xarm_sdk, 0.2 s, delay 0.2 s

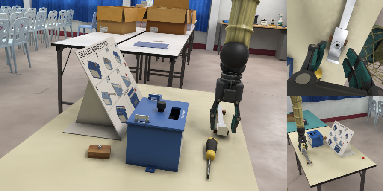R 497 -34 47, 0 0 -100, -100 1 0, 55. Camera 600 936 425, 16 -94 -30, -98 -19 7
arm.set_servo_cartesian([497.1, -34.3, 46.7, -179.8, 0.2, -90.5])
arm.set_gripper_position(416)

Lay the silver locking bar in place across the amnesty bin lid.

arm.set_servo_cartesian([497.0, -34.6, 31.6, -179.6, 0.2, -90.5])
